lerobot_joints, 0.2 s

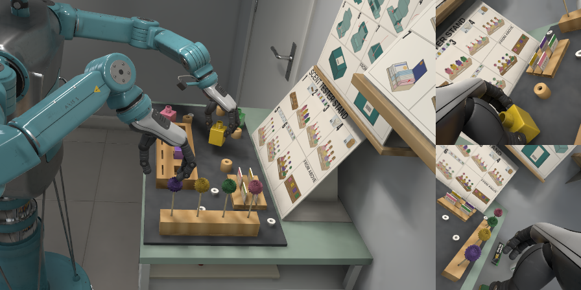R joints 93 85 -61 134 75 -87 56, 421 -350 211, 0 1 -100, 99 -15 0, 50, tips 15 15 124, 24 79 125, 6 80 125. L joints 89 23 -80 89 55 -67 44, 597 40 90, 1 0 -100, -91 41 -1, 35, tips 16 -20 124, 25 -70 125, 6 -70 125. Torso joints 270. Base. Camera 375 -1062 715, 17 84 -52, 98 -12 13
{"right_j1.pos": 93.0, "right_j2.pos": 85.1, "right_j3.pos": -60.5, "right_j4.pos": 133.9, "right_j5.pos": 75.3, "right_j6.pos": -86.6, "right_j7.pos": 55.9, "right_grip.pos": 52, "right_thumb_x.pos": 15.0, "right_thumb_y.pos": 14.7, "right_thumb_z.pos": 124.2, "right_index_x.pos": 23.9, "right_index_y.pos": 79.1, "right_index_z.pos": 125.1, "right_middle_x.pos": 6.1, "right_middle_y.pos": 79.5, "right_middle_z.pos": 124.9, "left_j1.pos": 89.1, "left_j2.pos": 23.3, "left_j3.pos": -80.5, "left_j4.pos": 89.0, "left_j5.pos": 55.5, "left_j6.pos": -67.4, "left_j7.pos": 44.2, "left_grip.pos": 36, "left_thumb_x.pos": 15.6, "left_thumb_y.pos": -20.4, "left_thumb_z.pos": 124.4, "left_index_x.pos": 24.5, "left_index_y.pos": -70.2, "left_index_z.pos": 125.5, "left_middle_x.pos": 6.5, "left_middle_y.pos": -70.2, "left_middle_z.pos": 125.1, "t1.pos": 269.9, "forward.pos": 0.0, "left.pos": 0.0, "turn_left.pos": 0.0}

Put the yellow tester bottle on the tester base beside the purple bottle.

{"right_j1.pos": 93.0, "right_j2.pos": 85.1, "right_j3.pos": -60.5, "right_j4.pos": 133.9, "right_j5.pos": 75.2, "right_j6.pos": -86.7, "right_j7.pos": 56.0, "right_grip.pos": 52, "right_thumb_x.pos": 15.1, "right_thumb_y.pos": 14.2, "right_thumb_z.pos": 124.1, "right_index_x.pos": 23.9, "right_index_y.pos": 78.2, "right_index_z.pos": 124.7, "right_middle_x.pos": 6.0, "right_middle_y.pos": 79.6, "right_middle_z.pos": 124.9, "left_j1.pos": 89.5, "left_j2.pos": 24.3, "left_j3.pos": -80.5, "left_j4.pos": 101.2, "left_j5.pos": 50.1, "left_j6.pos": -79.4, "left_j7.pos": 62.0, "left_grip.pos": 21, "left_thumb_x.pos": 19.1, "left_thumb_y.pos": -54.2, "left_thumb_z.pos": 113.3, "left_index_x.pos": 22.1, "left_index_y.pos": -52.4, "left_index_z.pos": 120.5, "left_middle_x.pos": 5.6, "left_middle_y.pos": -53.6, "left_middle_z.pos": 119.6, "t1.pos": 269.9, "forward.pos": 0.0, "left.pos": 0.0, "turn_left.pos": 0.0}
